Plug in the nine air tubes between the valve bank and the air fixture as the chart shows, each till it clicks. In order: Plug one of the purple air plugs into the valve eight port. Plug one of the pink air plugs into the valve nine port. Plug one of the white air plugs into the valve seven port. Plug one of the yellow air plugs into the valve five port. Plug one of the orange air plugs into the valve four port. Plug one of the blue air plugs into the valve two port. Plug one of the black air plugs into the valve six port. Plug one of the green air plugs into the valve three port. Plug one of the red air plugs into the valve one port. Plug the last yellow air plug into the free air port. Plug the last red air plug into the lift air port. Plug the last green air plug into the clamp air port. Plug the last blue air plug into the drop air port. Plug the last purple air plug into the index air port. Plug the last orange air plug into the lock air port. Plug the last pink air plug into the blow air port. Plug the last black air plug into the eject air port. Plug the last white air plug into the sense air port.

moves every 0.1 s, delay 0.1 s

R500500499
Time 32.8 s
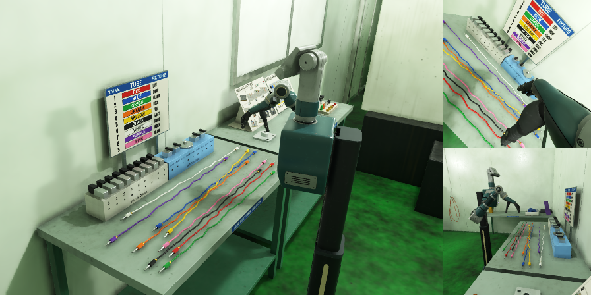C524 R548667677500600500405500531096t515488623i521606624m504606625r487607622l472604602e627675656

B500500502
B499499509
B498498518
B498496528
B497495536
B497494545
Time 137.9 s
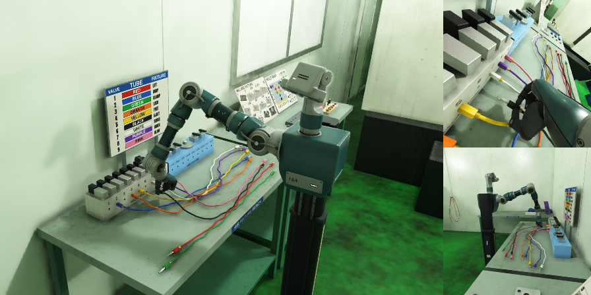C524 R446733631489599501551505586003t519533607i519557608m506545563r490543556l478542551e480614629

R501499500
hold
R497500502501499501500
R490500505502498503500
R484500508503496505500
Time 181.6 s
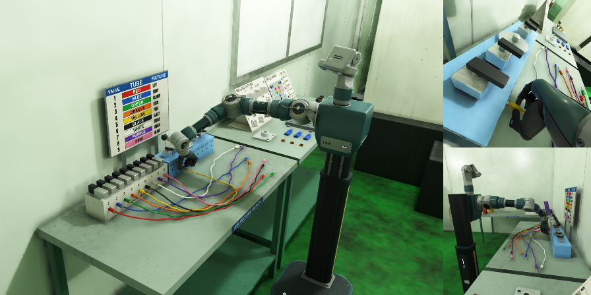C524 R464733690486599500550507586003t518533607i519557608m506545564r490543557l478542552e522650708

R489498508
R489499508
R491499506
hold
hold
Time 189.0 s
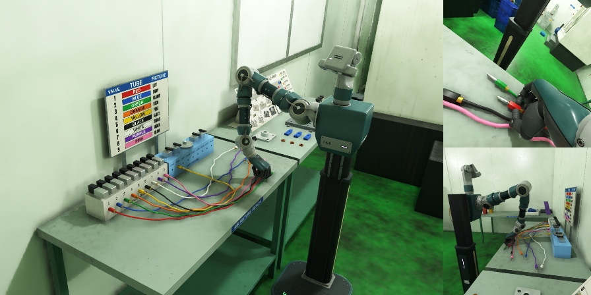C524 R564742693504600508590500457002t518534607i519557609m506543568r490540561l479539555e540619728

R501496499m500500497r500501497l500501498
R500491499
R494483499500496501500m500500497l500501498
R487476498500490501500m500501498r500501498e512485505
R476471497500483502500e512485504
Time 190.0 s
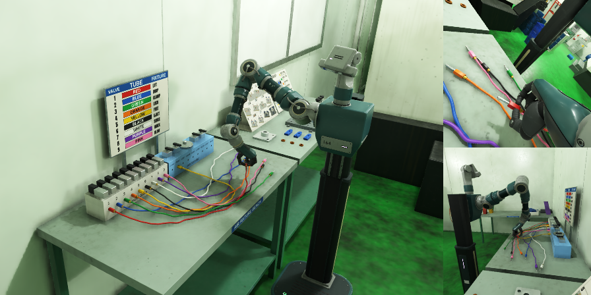C524 R540725692495600506600505503003t518534607i519557609m506545562r490543556l478542551e544612729

R443497495501472503500
R443497495500472504500
R443496495500472504500
R443496496500472504500
R443497497500472504500
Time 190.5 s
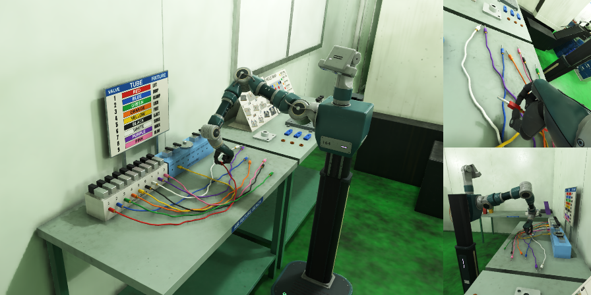C524 R509724690488599502586510551003t518534607i519557609m506545562r490543556l478542550e535621724

R444499497500472504500
R453508500500475503500
R465517502500480503500
R479521504500486503500
R490519504500491502500
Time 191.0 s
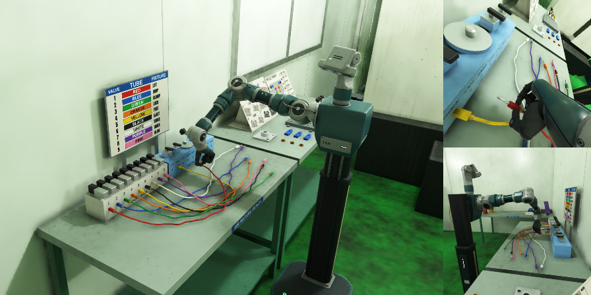C524 R485728690484599494557513581003t518534607i519557609m506545562r490543556l478542550e529631719

R497512503500495501500
hold
hold
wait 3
R502499501
hold
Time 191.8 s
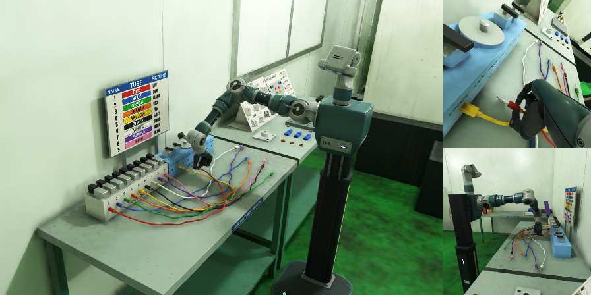C524 R483733691484598493551514585003t518534607i519557609m506545562r490543556l478542550e528634717

hold
hold
R494500504501500502500
R487500509502499503500
R482501512502498503500
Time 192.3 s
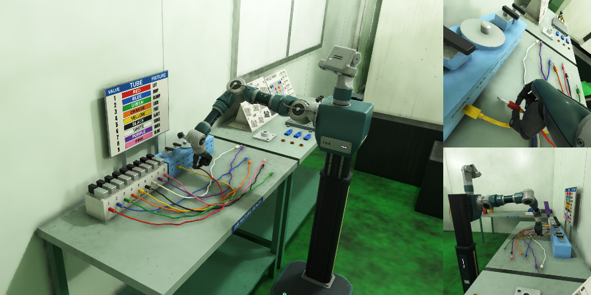C524 R481733693482598494551514585003t518534607i519557609m506545562r490543556l478542550e528634717

R482501512502498503500
R486500509
R490499507
R493499505500500501500
R495499503
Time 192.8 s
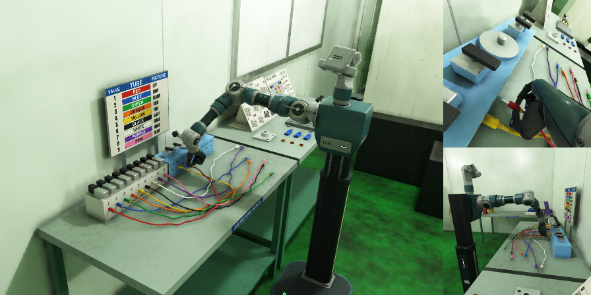C524 R473733698480598496549513586003t518534607i519557609m506545562r490543556l478542550e527636716

R498499502
hold
hold
hold
R497499502
R493499505
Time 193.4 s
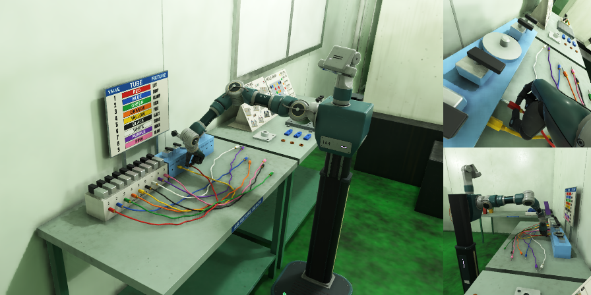C524 R472733699479598496549514586003t518534607i519557609m506545562r490543556l478542550e527636716

R491499506
R489499507
R489499507
R488499507
R488499507
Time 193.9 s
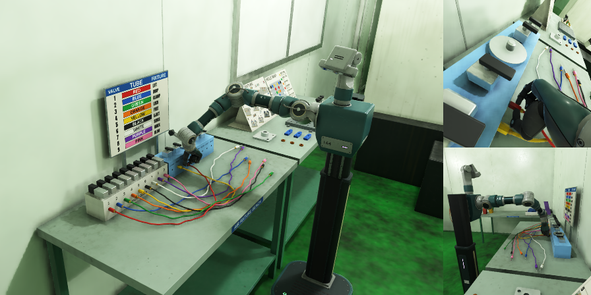C524 R468733701480598496549514586002t516534607i519557609m506545562r490543556l478542550e526638715

R491499506
R494499504
hold
R497499502
R500499501
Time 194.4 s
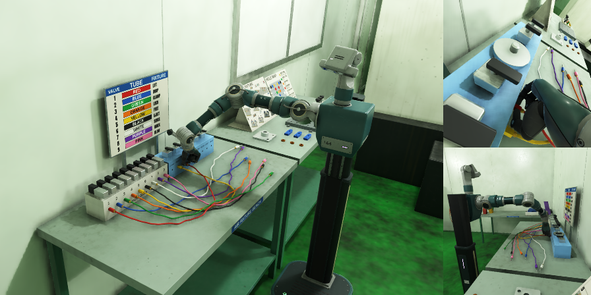C524 R466733702480598496549514586002t516534607i519557609m506545562r490543556l478542550e526639715

R502499499
R503499498
hold
R503499499
hold
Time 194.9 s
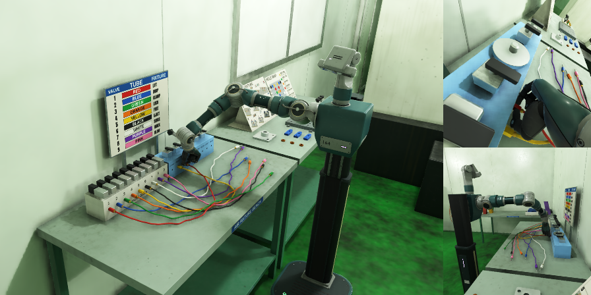C524 R467733702479598496549514586002t517534607i519557609m506545562r490543556l478542550e526638715

hold
Rt502510495i501490494
R502499500t499500500i500499500
Rt500499500i500501500
R503498499t500498500i500502500
R507494496t500497500i500503499
R512487493500501500500t500497500i500503500
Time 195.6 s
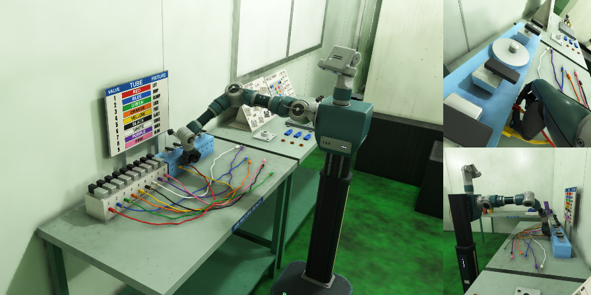C524 R467733701479598496549514586004t517533607i519558609m506545562r490543556l478542550e526638715

R521479489500507499500t500494500i500508499m500499504r500499504l500499503
R530475487499513499500t500497500i499506500m500498507e506491509
R542480489499519498500t501499499m500499508r500498507l501498506e509486511
R552488494499522497500m500500506l501499503e510483511
R558496499499523496500m500500505r500501503
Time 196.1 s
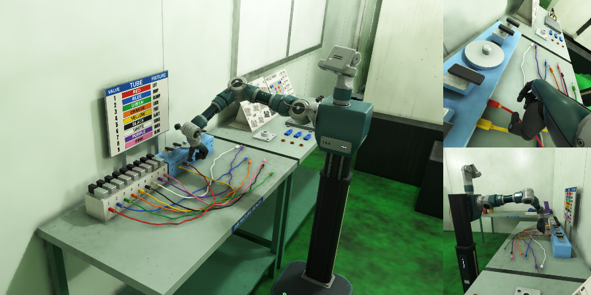C524 R479724696480598499562514577013t517527607i518566608m506543569r490541560l478540554e529631720

R559501501499524497500i500500499r500500502l500500502
R560503503499524497500r500500502
R560503503499523496500r500499503
R560503503499523496500r500499501l501500502
R560503503499523497500r500499501
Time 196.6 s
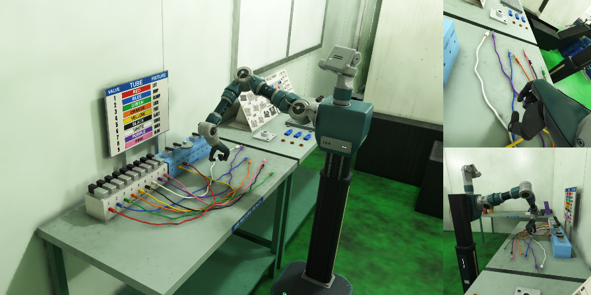C524 R509723696486599505589511545012t518528606i518566607m506543574r490541565l478539558e537620725

R560503503499523497500
R560503503499523496500
R559504504499524496500e516486509
R559504504499524497500e517487509
R559505503499523497500e516488508
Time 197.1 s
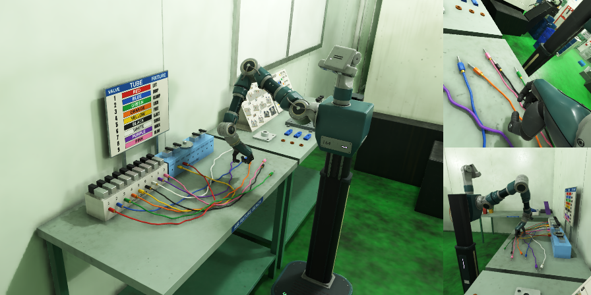C524 R541725697494599509600506505012t518528606i518566607m506543574r490540566l479539559e545610729

R557506503499522497500e513491506
R550511503499521497500e507497504
R542515503500518498500e500504502
R531515502500513498500
R521511500500509498500
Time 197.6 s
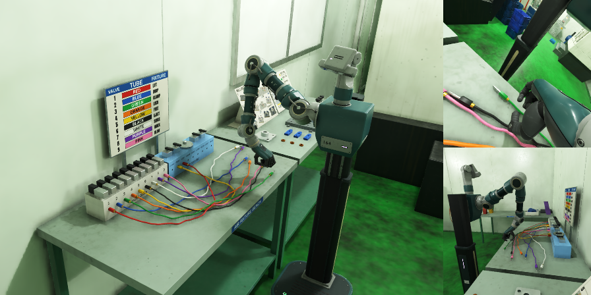C524 R568729698501600509594502467012t518528606i518566607m506543574r490540566l479539559e550607731

R511506499
R504501499500501500500
hold
hold
hold
